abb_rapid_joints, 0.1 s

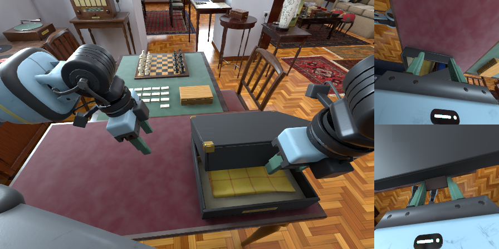R joints 116 40 -74 129 91 -99 68, 398 -132 1030, 17 6 -98, 35 -94 0, 50. L joints 100 56 -64 127 -90 89 0, 418 192 992, 11 -26 -96, 94 35 1, 60. Torso joints 419. Base. Head 15 46. Camera 185 19 1328, 67 18 -72, 26 -97 0
T_ROB_R: MoveAbsJ [115.6,39.6,-73.5,128.8,90.6,-99.1,68.0], vmax, fine, tool0;
T_ROB_R: g_MoveTo 49.8;
T_ROB_L: MoveAbsJ [99.8,56.4,-64.1,127.5,-89.6,88.7,-0.3], vmax, fine, tool0;
T_ROB_L: g_MoveTo 59.9;
Set_torso [419.0];
Set_base [0.0,0.0,0.0];
Set_head [14.9,46.0];

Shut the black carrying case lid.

T_ROB_R: MoveAbsJ [110.6,40.8,-77.6,132.1,87.6,-97.3,69.3], vmax, fine, tool0;
T_ROB_R: g_MoveTo 40.0;
T_ROB_L: MoveAbsJ [99.8,56.5,-64.1,127.4,-89.5,88.7,-0.5], vmax, fine, tool0;
Set_base [0.1,0.0,0.0];
